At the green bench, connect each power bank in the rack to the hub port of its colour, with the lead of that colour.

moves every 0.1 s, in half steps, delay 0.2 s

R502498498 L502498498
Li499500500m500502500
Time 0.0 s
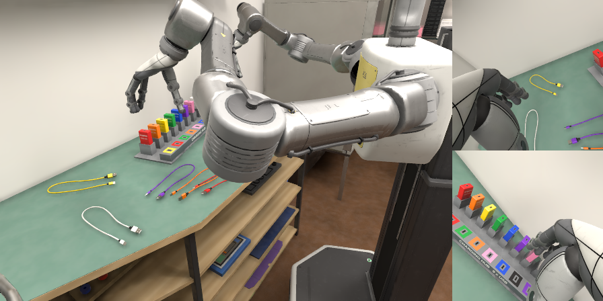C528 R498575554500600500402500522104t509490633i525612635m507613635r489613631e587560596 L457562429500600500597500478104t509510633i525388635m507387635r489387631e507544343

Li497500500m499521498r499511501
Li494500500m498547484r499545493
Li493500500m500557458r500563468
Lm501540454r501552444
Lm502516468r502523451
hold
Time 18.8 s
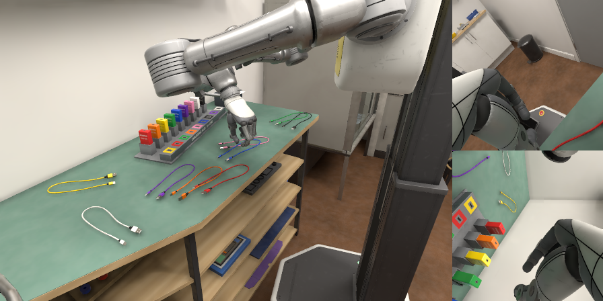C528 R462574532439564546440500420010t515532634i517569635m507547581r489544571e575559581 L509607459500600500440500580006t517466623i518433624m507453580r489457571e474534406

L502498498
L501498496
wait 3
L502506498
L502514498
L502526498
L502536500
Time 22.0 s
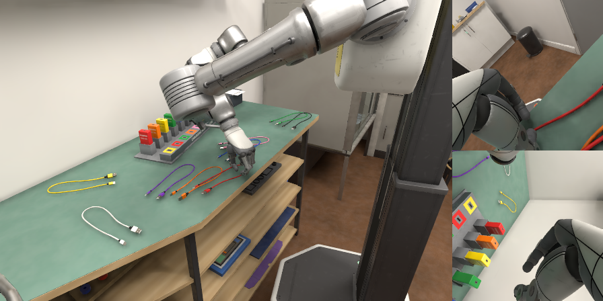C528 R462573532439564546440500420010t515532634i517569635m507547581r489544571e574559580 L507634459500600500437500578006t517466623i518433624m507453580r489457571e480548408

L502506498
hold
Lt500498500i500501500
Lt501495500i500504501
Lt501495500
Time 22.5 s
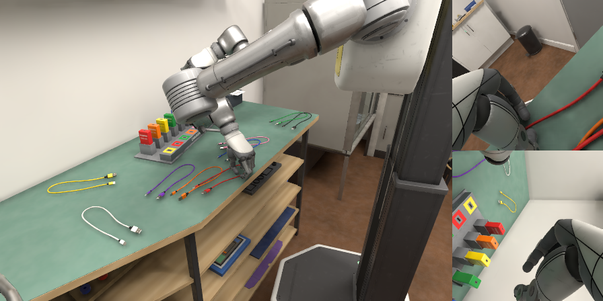C528 R462573532439564546440500420010t515532634i517569635m507547581r489544571e574559580 L508637459500600500437500578006t517466623i518434623m507453580r489457571e481550408

Lt501494500i501505500
Lt501494500i501505500
Lt501494500i501505500
L502498498i500505500
L502492498t501497500i500505500
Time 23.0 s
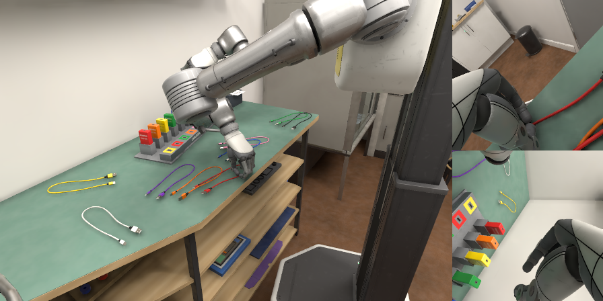C528 R462573532439564546440500420010t515532634i517569635m507547581r489544571e574559580 L508637459500600500437500578000t518457623i519440624m507453580r489457571e481550408

L502482500t501494500i500505500
L502466500i501506498
L502454498t501497499i501503499
L502452498t501489495i502511494m500500499r500500499
L500452498t500500498i500503498m500500498
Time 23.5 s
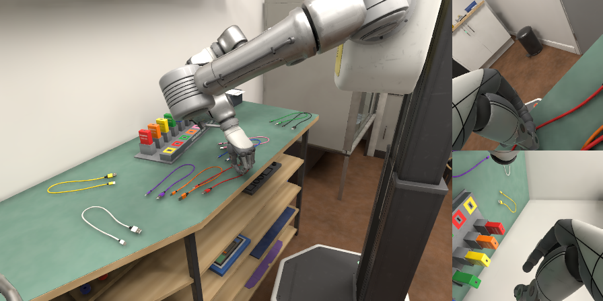C528 R462573532439564546440500420010t515532634i517569635m507547581r489544571e574559580 L508633459500600500437500578000t519454624i519442625m507453580r489457571e480548408

L502464498t500500499m500500499
L502476498t500500499r500500501
L502488500t501497498i501503498r500499500
Lt501496498m500500499r500499499
Li501504498m500500498r500499497
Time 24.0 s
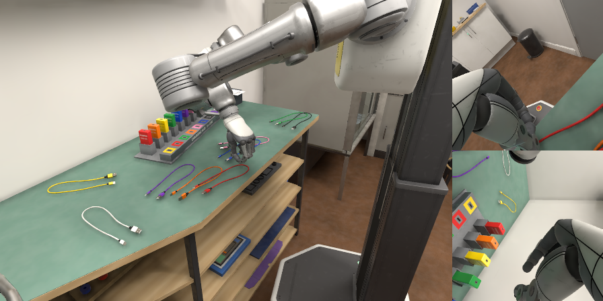C528 R462573532439564546440500420010t515532634i517569635m507547581r489544571e574559580 L508622459500600500437500578000t518456623i519443624m507453579r489457571e477542406

Lm500500497r500500497
hold
Lt500500499i500500499m500500499
Lt499507500i499493500m500500502r500500502
Lt498511500i498489500m500501504r500501504
hold
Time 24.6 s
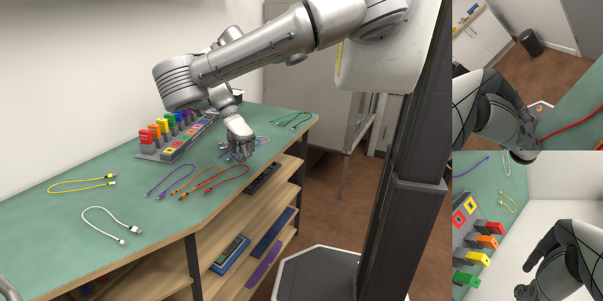C528 R462573532439564546440500420010t515532634i517569635m507547581r489544571e574559580 L508622459500600500437500578000t519456623i520443624m507453576r489456567e477542406

Lt499505500m500500502r500500502
Li500498500
hold
hold
L504490499500498500500t500499500
L509480503
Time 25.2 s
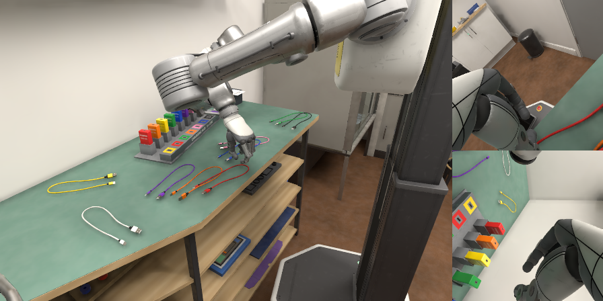C528 R462573532439564546440500420010t515532634i517569635m507547581r489544571e574559580 L508622459500600500437500578008t517466622i518432624m507453580r489457571e477542406

L513480506500496500500
L515486508500494500500
L516496510500494500500
L515508508500496500500
L511522504
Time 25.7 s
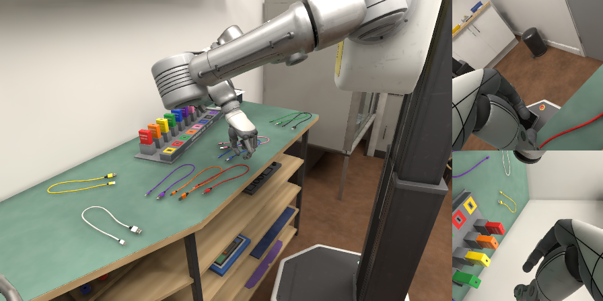C528 R462573532439564546440500420010t515532634i517569635m507547581r489544571e574559580 L510619460500600500435500576007t517466622i518432624m507453580r489456571e477541407

L506530501500498500500
L504528499
L502520498
L502510498
hold
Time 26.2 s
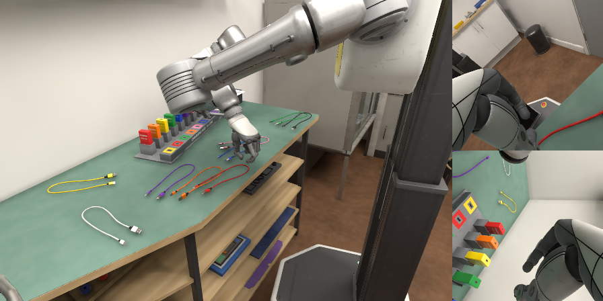C528 R462573532439564546440500420010t515532634i517569635m507547581r489544571e574559580 L512625462500600500433500574007t517466622i518432624m507453580r489456571e479545409

hold
L500508498
L499520496
L497530496
L497536496
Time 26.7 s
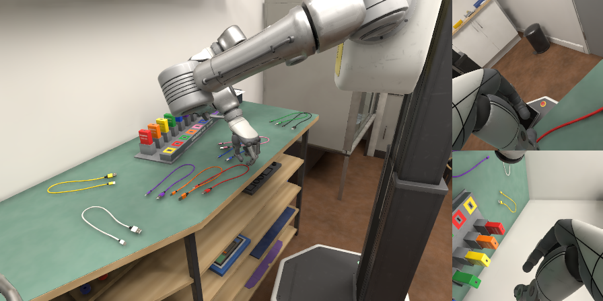C528 R462573532439564546440500420010t515532634i517569635m507547581r489544571e574559580 L512627462500600500433500574007t517466622i518432624m507453580r489456571e479546409

L499532496
L499526496
L502518498
L502512498
hold
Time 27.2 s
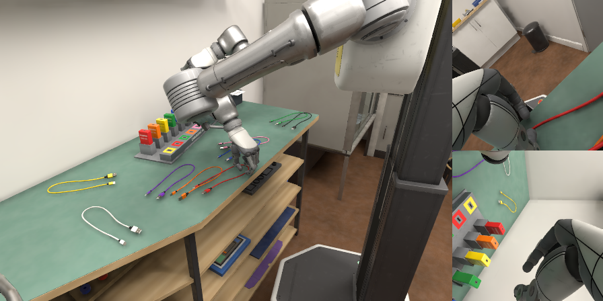C528 R462573532439564546440500420010t515532634i517569635m507547581r489544571e574559580 L511636461501600500433501574007t517466622i518432624m507453580r489456571e481550410

hold
hold
Lt501496500i500502500
Lt501495500i500503500
Lt501495500
Lt501495500i500503501
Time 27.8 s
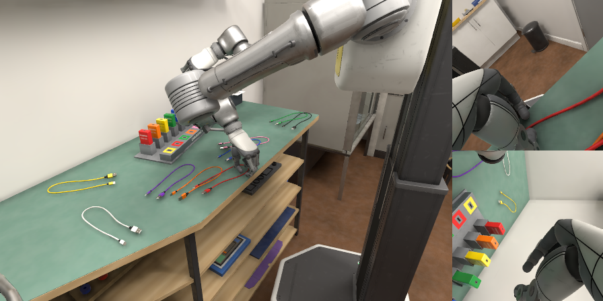C528 R462573532439564546440500420010t515532634i517569635m507547581r489544571e574559580 L511637461500600500433501574006t517465623i518432623m507453580r489456571e482551410

Lt501495500i500503501
Lt501495500i500504500
Lt501496500i501505500
Lt501495500i501505500
Lt501495500i501505500
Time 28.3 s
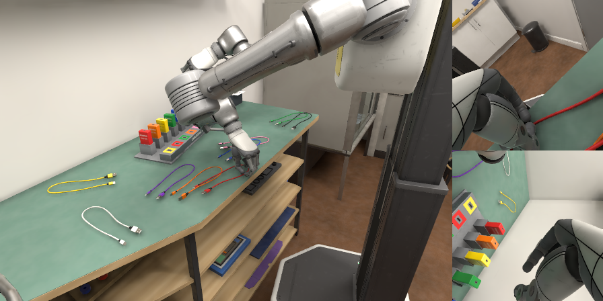C528 R462573532439564546440500420010t515532634i517569635m507547581r489544571e574559580 L511637461500600500433500574000t519456623i519437624m507453580r489456571e482551410

Li500505500
Li500505500
Lt500499499i500505499
Lt501492496i501507496m500500499
Lt503480490i504517489m500500497r500500497
L500502500t504470482i506526480m500500496
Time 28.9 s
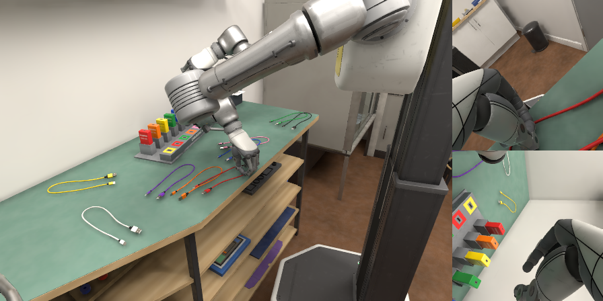C528 R462573532439564546440500420010t515532634i517569635m507547581r489544571e574559580 L511637461500600500433500574000t519454623i519442624m507453580r489456571e482551410

L500498500t505467480i507529478r500500497
L500490500t505467480m500500497r500500497
L502474498t505468479m500500497r500500497
L502458498t505468479i507529477m500500497r500500497
L502452498t505468479m500500497r500499497
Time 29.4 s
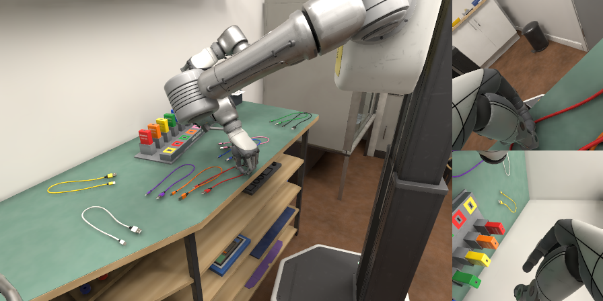C528 R462573532439564546440500420010t515532634i517569635m507547581r489544571e574559580 L511636461500600500433500574000t519452623i519442625m507453575r489456567e482551410

L502452498t505468479m500500497r500499497
L502458498t505468479m500500497r500499497
L502470498t505468479m500500497
L500482498t505468479m500499498r500499498
Lt505468479m500499498
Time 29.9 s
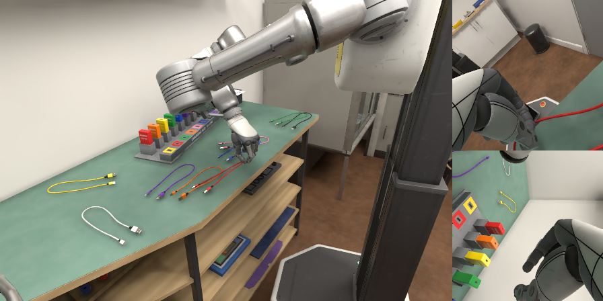C528 R462573532439564546440500420010t515532634i517569635m507547581r489544571e574559580 L511624461500600500433500574000t519452623i519442625m507453570r489455562e478544408

L502498498t505468479m500499499r500498499
Lt505468479
Lt505468479
Lt505468479
Lt505468479
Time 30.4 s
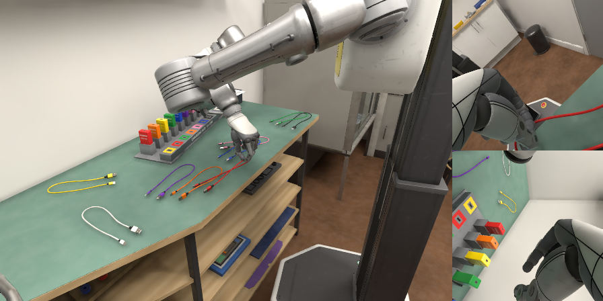C528 R462573532439564546440500420010t515532634i517569635m507547581r489544571e574559580 L511622461500600500433500574000t519452623i519442625m507452568r489453560e478543408

L502496500t505468479
L498492500500502502500t505468479
L496486501502506502500t505468479
L492478501502508502500t505468479
L488472504503512504500t505468479
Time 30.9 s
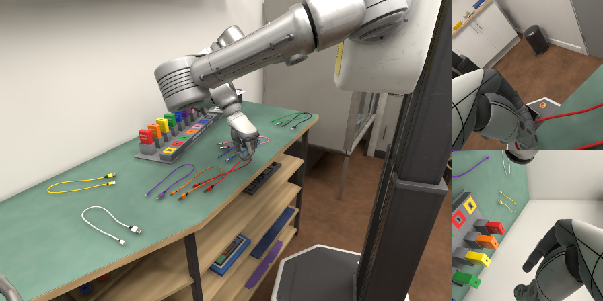C528 R462573532439564546440500420010t515532634i517569635m507547581r489544571e574559580 L511621462500600500434500575000t519452623i519442625m507452568r489453560e478543408

L485462505503516504500t505468479
L481452505503518506500t505468479
L477446508503522506500t505468479
L473438510505526507500t505468479
L467428511505528507500t505468479
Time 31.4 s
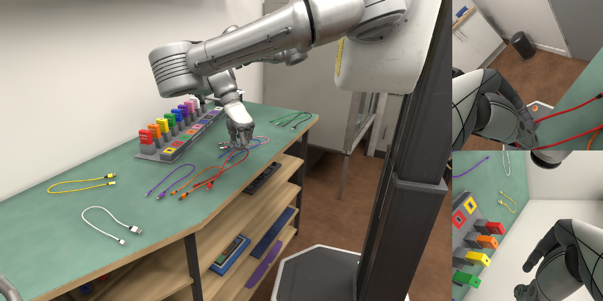C528 R462573532439564546440500420010t515532634i517569635m507547581r489544571e574559580 L506611464496600504445495584000t519452623i519442625m507452568r489453560e475535410

L463420512506532509500t505468479
L464418514506534509500t505468479e489410518
L464414514506536509500t505468479e490400514
L462414514508536509500t505468479e493398509
L462414514508534509500t505468479e501394506
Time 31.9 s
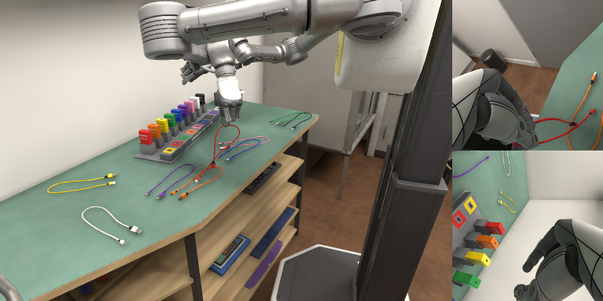C528 R462573532439564546440500420010t515532634i517569635m507547581r489544571e575559580 L497593467492599510470488595000t519452623i519442625m507452568r489453560e471516413

L460414513506534509500t505468479
L460414513506536509500t505468479
L461414512508536511500t505468479
L461414512508534511500t505468479
L460414513508534509500t505468479
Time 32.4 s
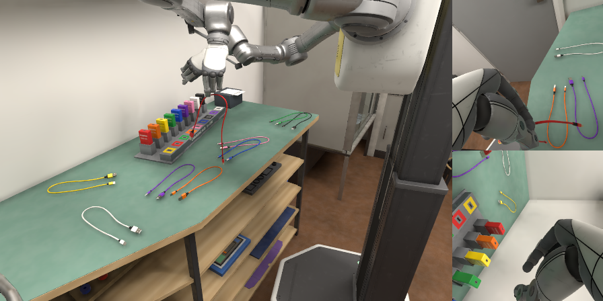C528 R462573532439564546440500420010t515532634i517569635m507547581r489544571e574559581 L485567473489597521508480598000t519452623i519442625m507452568r489453560e472490413

L460418513506534509500t505468479
L462424514506534511500t505468479
L462430514508536511500t505468479
L460440513508536509500t505468479
L460448513508534509500t505468479
